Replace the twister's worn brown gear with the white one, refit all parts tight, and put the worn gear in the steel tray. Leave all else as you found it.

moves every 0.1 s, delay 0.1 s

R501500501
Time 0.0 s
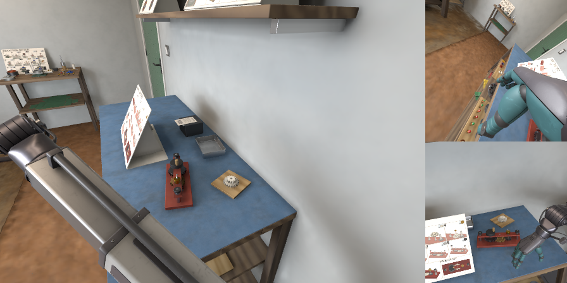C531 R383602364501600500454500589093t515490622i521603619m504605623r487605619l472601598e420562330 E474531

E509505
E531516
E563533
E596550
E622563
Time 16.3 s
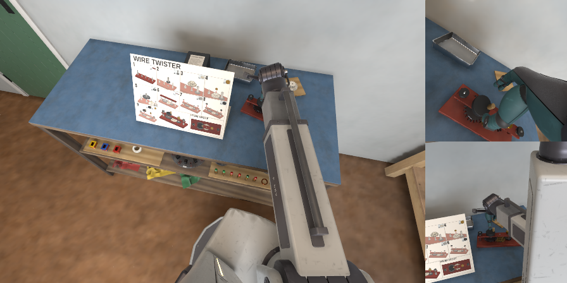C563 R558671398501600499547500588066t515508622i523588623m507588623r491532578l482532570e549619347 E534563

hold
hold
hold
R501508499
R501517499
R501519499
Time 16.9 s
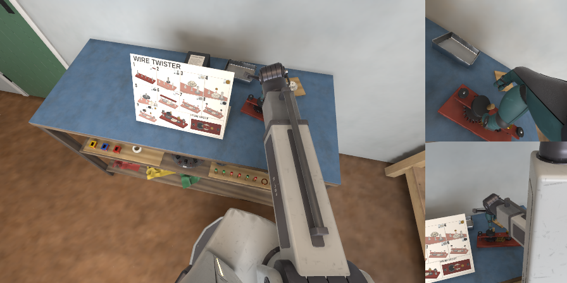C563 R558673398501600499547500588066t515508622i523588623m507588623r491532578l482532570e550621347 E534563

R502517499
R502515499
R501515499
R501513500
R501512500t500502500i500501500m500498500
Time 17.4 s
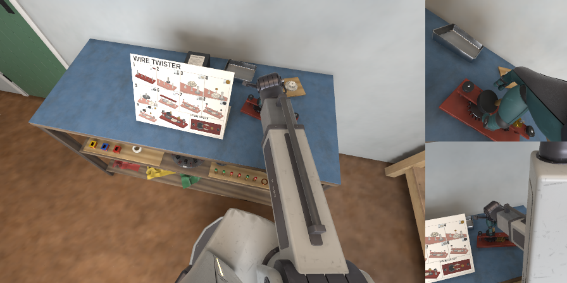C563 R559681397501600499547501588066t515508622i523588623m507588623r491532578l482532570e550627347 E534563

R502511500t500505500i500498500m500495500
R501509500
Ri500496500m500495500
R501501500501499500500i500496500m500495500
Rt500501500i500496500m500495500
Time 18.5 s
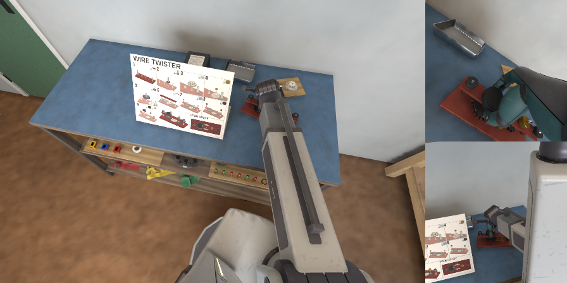C563 R559686397501600500546500589051t515513622i523579623m507579623r491532578l482532570e550632346 E534563

R501497500t502529493i499487499m499484496r500499496l501499496
R501495500t503538487i498481497m499479493l502499496
R501493500t503536488i498481497r500499496l502499496
R501492500t503537487i498480496m500478493r500499496l502500496
R501493500r500499496l501499496
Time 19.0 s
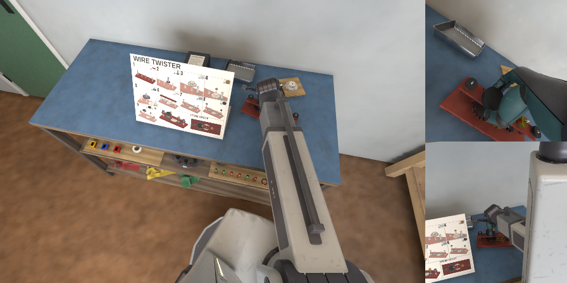C563 R559685397501600500546500589045t516517622i524577623m506577623r491530575l483531565e550631346 E534563

R501493500r500499496l501499496
R501493500i498481497m499479494r500499496l500499496
R501494500r500499496
R501496500r500499496l500500498
R502496500m499479493r500500496l501501498
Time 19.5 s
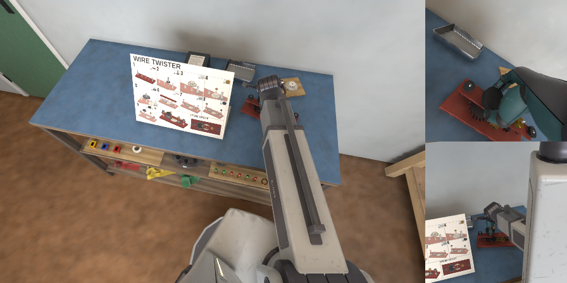C563 R559682397501600500546500589045t516517622i524577623m506577623r491529569l483530559e550628346 E534563

R502497500r500500496
R501497500
Rt502537486r500500496
hold
hold
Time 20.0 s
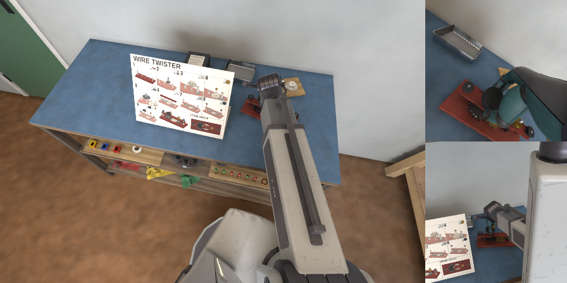C563 R559680397501600500546500589045t516517622i524577623m505577623r492529566l484531557e550627346 E534563

R501496500t502531490i499484498m500482495
R501492500t501527492i499487498m501484495
Rt501524494i499488499m501486496
Rt501522495i499489499m500487497l500500501
Rt501520495i499491499m499488497
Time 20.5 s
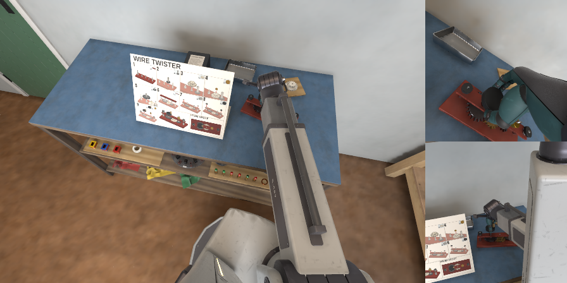C563 R559678397501600500546500589046t515516622i524577623m507577623r492529565l484531556e550625346 E534563

Rt501519496m499489497
R502500502t501518496i499492499
R504504512m500490497
R507508524t501517497m500490498
R509512534
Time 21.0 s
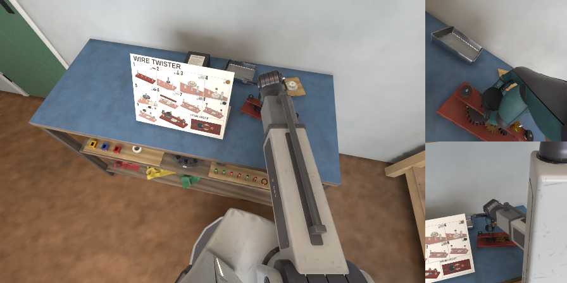C563 R559680401501600500546500589047t515515622i524577623m506577623r492529565l483531556e550626348 E534563

R510514540i499493500
R510516544
R510516545
R511516544
R511516544
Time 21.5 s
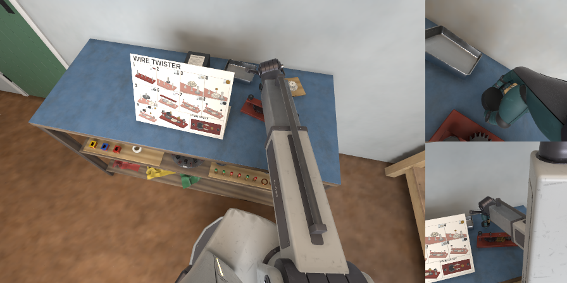C563 R564688423501600499546501589047t515515622i524577623m506577623r492529565l483531556e554633370 E534563

R511516545
R511516544
R509516538
R508515532
R506515519
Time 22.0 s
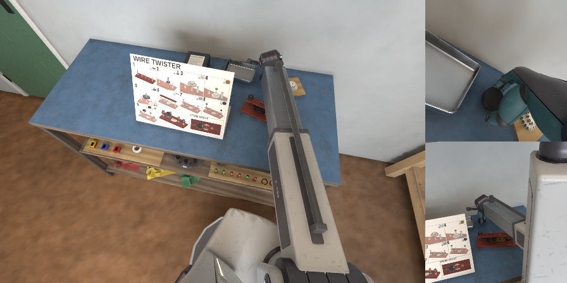C563 R568697446501600499546501589047t515515622i524577623m506577623r492529565l483531556e558641394 E534563

R503513507
R501508501
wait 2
Rt501508499i499496500m500495499r500500499l500500501
Rt500499500i500499500m500499500r500500499l500500499
Ri500501500m500501500r500500499l501500500
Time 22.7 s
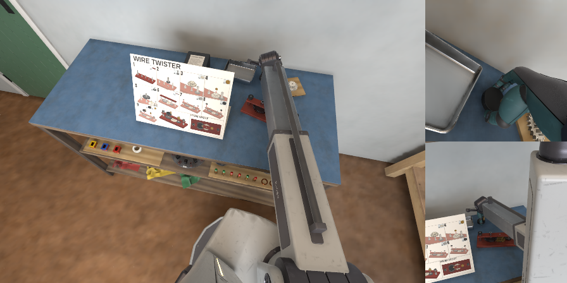C563 R569702450501600499546500589047t515515622i524577623m506577623r492529565l483531556e559646399 E534563

Rt500499500r499500500l501500500
Rt500499500i500501500m500501500r500500501l500500501
Rt500498500i500501500m500501500r500500501
Rt500494500i500505500m500505500l500500501
R501498499t500490500i500509499m500510499r500500503l500500506
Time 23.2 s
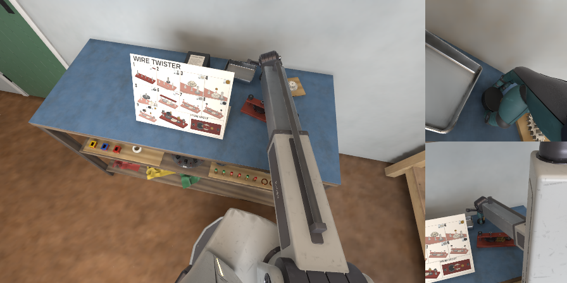C563 R569702450501600500546500589051t515514622i524580623m506579623r492528566l483531556e559646399 E534563

R501482499t500488500m500512499l500499507
R501466496t500501500i500501499m500497499r499503511l499502513
R503467484t500510500i500495500m500488500
R506478471i500491500m500488500
R508485461t500510500i500491500m500491500
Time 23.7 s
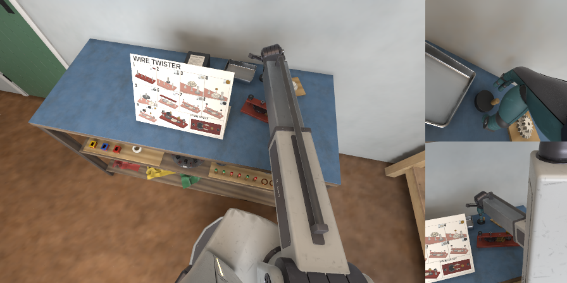C563 R570690445501600500546500589056t515511622i524584623m506580623r491531577l482532569e560635392 E534563

R509490455t500507500m500496500
R509491454t500505500i500495500m500496500
R509490453t500505500i500495500
R509489453t500497500i500499501
R510489453t501503499i499495500m500495499r500499498l501500499
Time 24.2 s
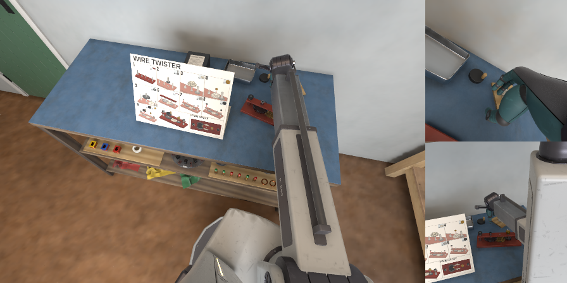C563 R574685423501600500546499589039t515520622i524574623m506573623r491532578l482532570e563631372 E534563

R509489453t500501500i500499500m500499500r500499500l501500501
R509488453t500503500i500497500
R510488454t500508499i500496500m500498500r500499498l501500500
R509490456t500501500i500501500m500501500r500500499l500500501
R507497463i500502500
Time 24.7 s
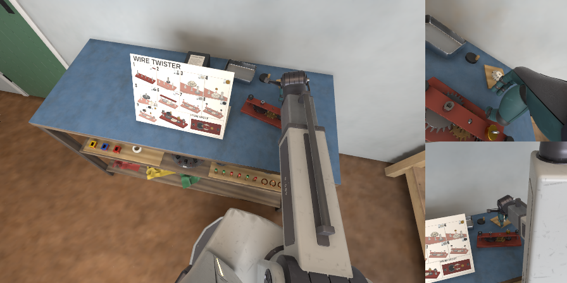C563 R579678397501600500546499589032t515523622i524570623m506570623r491531578l482532570e567625346 E534563

R506503471t500498501
R504504485
hold
R502500500
hold
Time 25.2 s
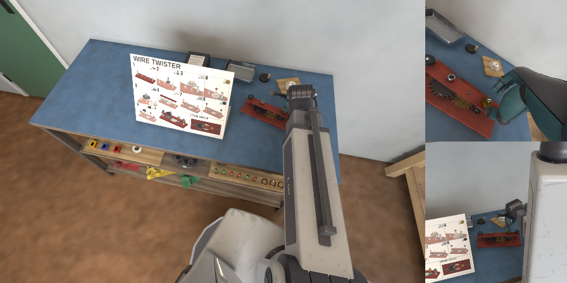C563 R581678385501600500546500589034t515523622i524572623m506572623r491531578l482532570e568625334 E534563

hold
hold
R501507500
R501514500
R501515500
R501513500t500503500i500498500m500499501
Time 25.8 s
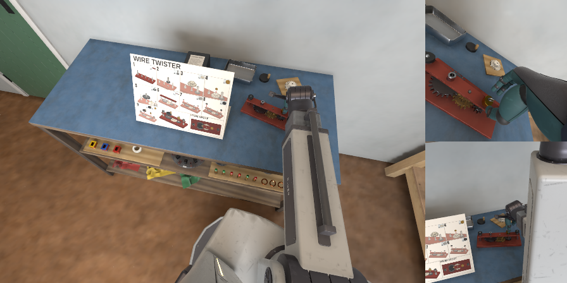C563 R581681385501600500546500589034t515523622i524572623m506572623r491531578l482532570e568627334 E534563

R501510500500500501500t500506500i500495500m500496501
R501508500t500506500i500494500m500495500
R501506500t500506500i500494500m500494500
Rt500505500i500494500m500494500
Rt500505500i500494500m500495500
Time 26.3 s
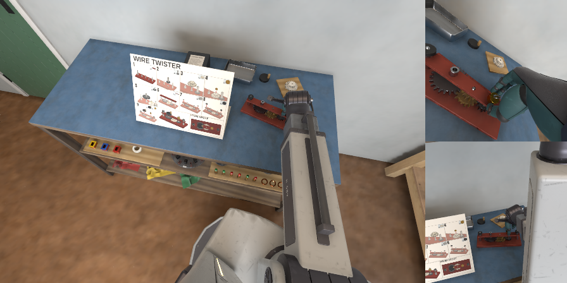C563 R581686385500600500546500589022t515529622i524566623m506567623r491531578l482532570e569631335 E534563

Rt500500499i500499500m500494500
Rt500506498i499497500m500497499
Rt501513495i499494499m500495497r500499497l501500498
Rt502520493i499491498m500493496r500499496l502499496
Rt502515495i499493498m500494497
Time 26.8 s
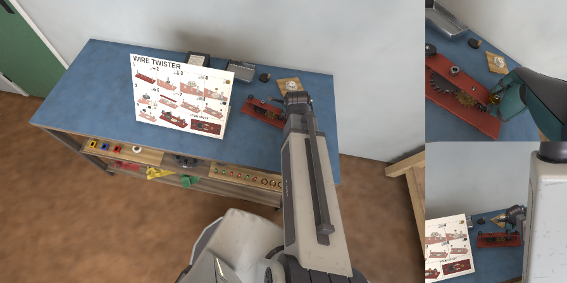C563 R581686385500600500546500589018t515530622i524564623m506563623r491531578l482532570e568631335 E534563

Rr500499496l502500496
R502498500t502518494i498491498m499492497r500499496l502500496
R502495500t503524490i498487497m499488495r500499496l501499496
R501493500r500499496l501499496
R501492500t503525490i498486497r500499496l500499496
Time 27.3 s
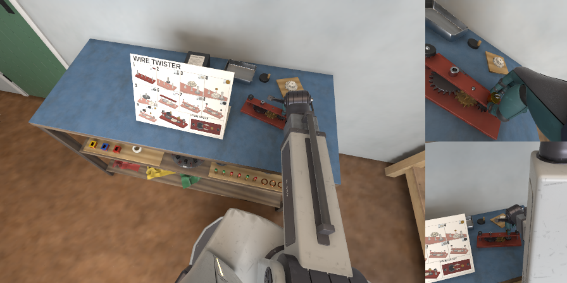C563 R581686385500600500546500589016t515532622i524564623m506562623r491529573l484531563e569631335 E534563

R501492500t503525489m500488494r500499496
R501491500t503526489i497486496m500487494r500499496l500500498
R501492500t503527488r500500496l500501499
R501493500t504529487i497485496m499487494r500500496l500501499
R501494500t504532485i497483495m499485493
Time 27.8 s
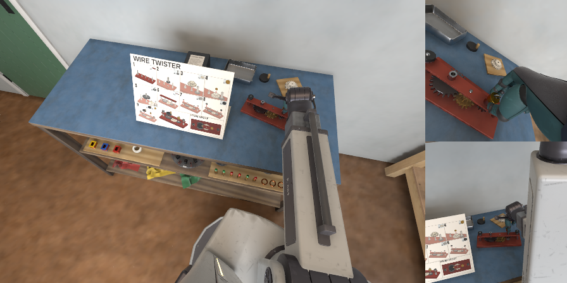C563 R581681385500600500546500589016t515531622i524563623m507562622r492528567l483530558e568627334 E534563

R501495500t505532484m499484493r500500497
R501494500
R502495500i498482495l501500500
R502496500
R501496500
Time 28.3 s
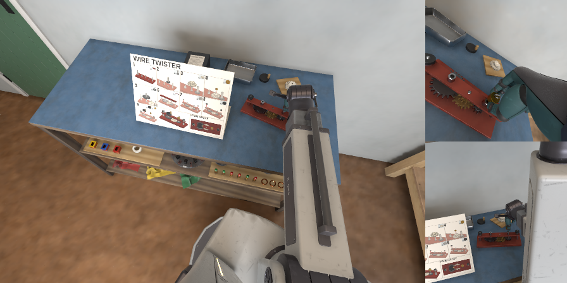C563 R581679385500600500546500589016t516532622i524563623m507562623r492528565l483531557e569625334 E534563

R501496500
hold
hold
hold
hold
R501496500t504530486i497485496m499486494r500501498
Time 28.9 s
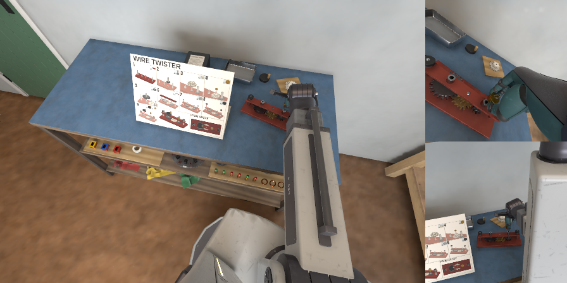C563 R581677385500600500546500589015t515531622i525562623m507562623r492528565l483531556e569624334 E534563

R501493500t503526489i497487497m499488495
R501495500t503524490i497489497m499490495
Rt503522492i497490498m499490496
Rt503520492m499491496
Rt503519493i498491498m500492497
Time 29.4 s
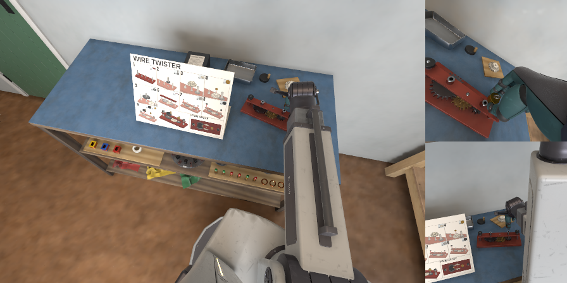C563 R581676385500600499546500589016t515531622i524562623m506562623r492529565l483531556e568623334 E534563

R503501501i499492498m500493497
R508507507t502518493
R513515514
R519523521t502517494
R523528525
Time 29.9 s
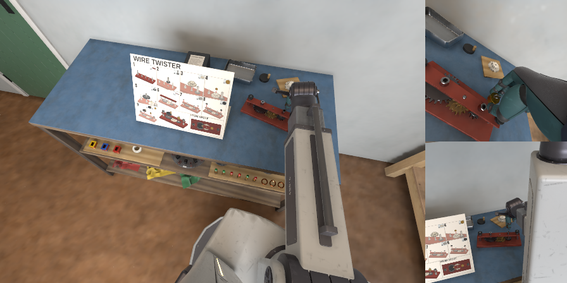C563 R585680389500600499546501589016t515531622i524562623m506562623r492529565l483531556e571625338 E534563

R524530526i498493498m500494497
R524530527
R522528524i498492498
R518524520
R511519512
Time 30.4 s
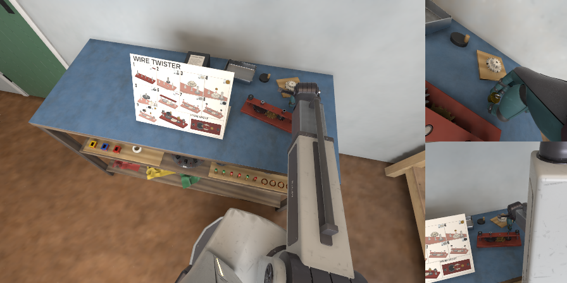C563 R596696403500600499546501589017t515531622i524564623m506563622r492529565l483531556e581639352 E534563

R505515504
R502509500
hold
hold
Rt501508498i499495499m500496499r500500499
Rt500499500i500499500m500499500r500500499l500500499
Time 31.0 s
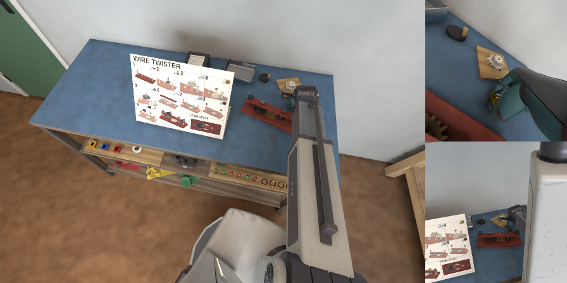C563 R598702405500600499546500589017t515532622i524564623m506563623r492529565l483531556e583645356 E534563

Ri500501500m500501500r499500500l499500500
Rt500499500r499500500l500500501
Rt500499500i500501500m500501500r500501500l500500501
R501498499t500498500r501500500l501500500
R501486499500502500500t500494500i500505500m500505500l501500501
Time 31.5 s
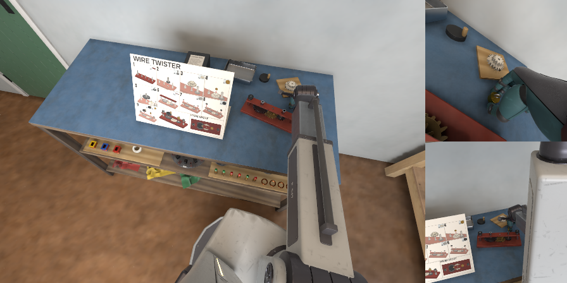C563 R598702405500600499546500589020t515530622i524566623m506565623r492529565l483531556e583645356 E534563

R500474498500505500500t500492500i500507500m500508500r500500505l500499505
R499475493500516500500t500494500i500505500m500506500r499499506l500500509
R499482488500527500500t500497500r499502509l499500507
R498488485500533500500l499502509
R497491484499535500500r500502505
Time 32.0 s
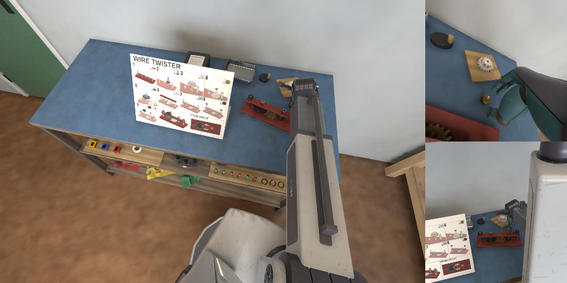C563 R597692402500600500565500576035t515523622i524572623m506572623r492529572l483530563e578636355 E534563

R498492484499535499500t500501500r500501503l500501502
R498491484499536499500r500501502l500501502
R498491484499536500500l500501502
R498491484499536500500
R498491485499535500500
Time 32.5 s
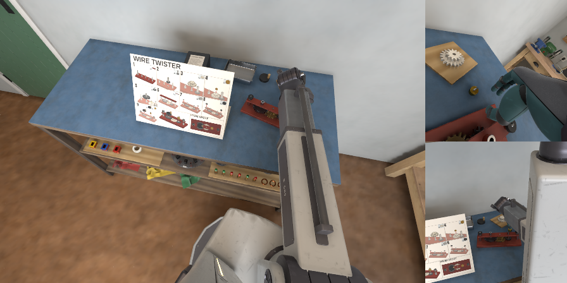C563 R596687393500600500598500519034t515523622i524572623m506572623r492531578l482532569e567632360 E534563

R498491485499535500500
R498491485499536500500
R498491484499536500500
R498493484499535500500
R498495485499533501500
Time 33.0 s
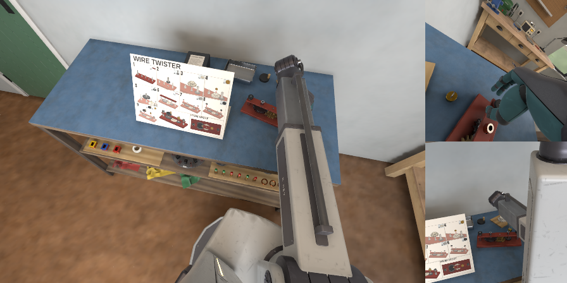C563 R594681385500600500589500454034t515523622i524572623m506572623r492532578l482533570e566628369 E534563

R499496488499528501500
R500497491499522501500
R500499495499512501500
hold
hold
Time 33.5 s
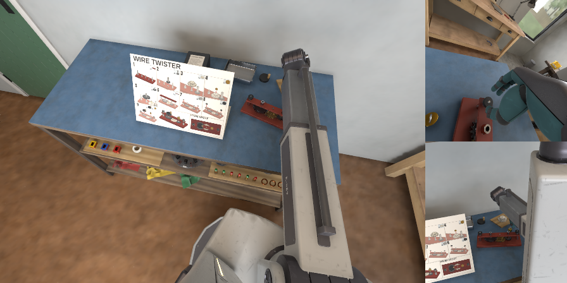C563 R593679379500600500560500420034t515523622i524572623m506572623r492532578l482533570e571626374 E534563

hold
hold
R501508500
R501515501t500502500i500496500m500498500
R501515501t500505500i500492500m500494500
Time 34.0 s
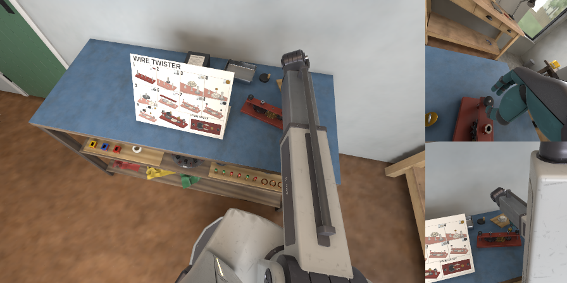C563 R593682379500600499559500420034t515523622i524572623m506572623r492532578l482533570e571627375 E534563

R501511500t500505500i500492500
R501506500t500505500i500492499m500494500
Rt500504500i500493499m500494500
Rt500499500i500498500m500494500
Rt500505499i499497500m500497499
Rt501514496i498493499m500494497r500499496l501499498
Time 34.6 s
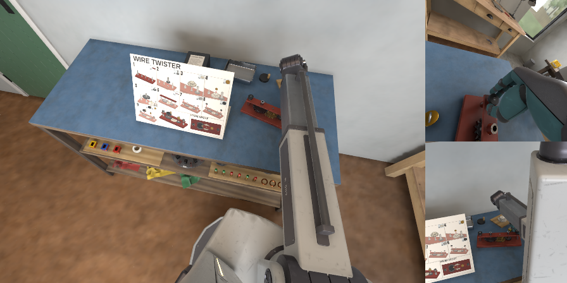C563 R593686379500600499560500420020t515528622i524563623m506564624r492532578l482533570e571632375 E534563

Rt502522492i498489497m499490495l501499496
Rt502519493r500499496l502499496
Rt502514495i498492498m500492497r500499496l502500496
Rr500499496l502500496
Rr500499496l501499496
R501500500500487500500i499491498r500499496l500499496
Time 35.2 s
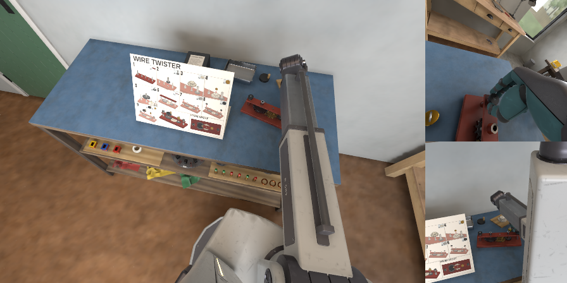C563 R593686379500600499560500420018t515530622i524563623m506564623r492530572l484531563e571632375 E534563

R501500500500464501500r500499496l500499496
R501500499500448501500r500499496
R501500499500442500500t501516494i498490497m499491496r500499496l501500498
R501500500501441500500t501519493i498489497m499491496r500500496l500501498
R501500500501441500500t501521492i498488497m499490496
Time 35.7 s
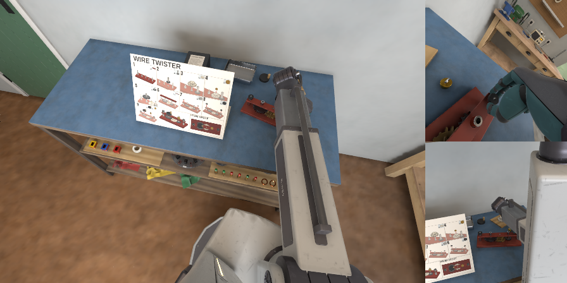C563 R593686379499600498599501486018t516530622i524563623m506563623r492528567l483530558e564631359 E534563

R501500500501441500500m500491496r500500497
R501500500502441500500
R501500499502443501500r500500498
R502500499501448501500
R502500500501451501500
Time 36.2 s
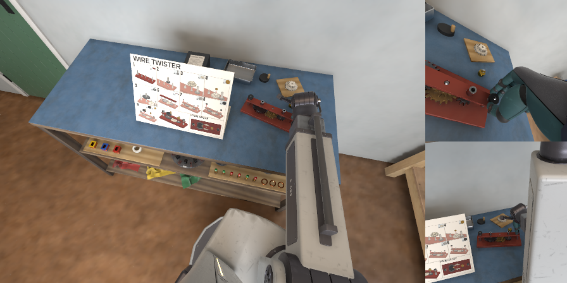C563 R592686379500600497558502582017t516531621i524563623m506563623r492529564l483531556e573631333 E534563

R502500500502452501500
R502500500501451502500
R502500500500448502500
R502499501501444502500t500520492m500490496
R502499501501442502500
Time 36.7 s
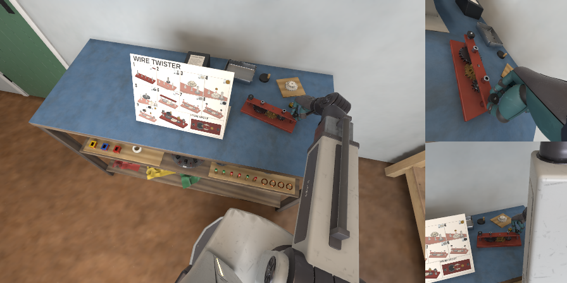C563 R592686379501600498467502595017t516531621i524563623m506563623r492529564l483531556e593631331 E534563

R502499501500441502500
R502499501500441502500
R502499501500441501500t500518493i498489497m500491496
R502499501499441501500t500508498i499495499m500496499r500500499
R501499501498442501500t500499500i500499500m499500500r500500501
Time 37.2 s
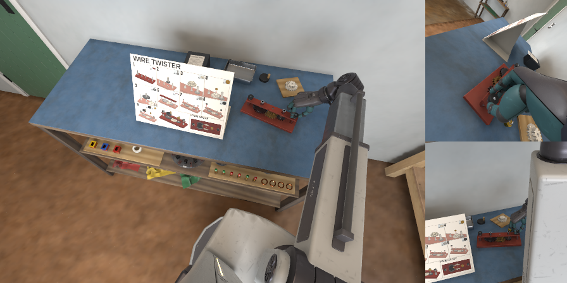C563 R592686379501600501401501513018t516531621i524563623m506563623r492529564l483531556e610631353 E534563

R501499501498458501500i500501500m500501500r499500500
R502499500499483501500r500500499
R502499500499513501500t499499500i500501500m500501500r500500499
R502500500499541500500t499498500i500501500m500502500
R501500499500556500500t500495500i499506500m500506500r500500502l500500502
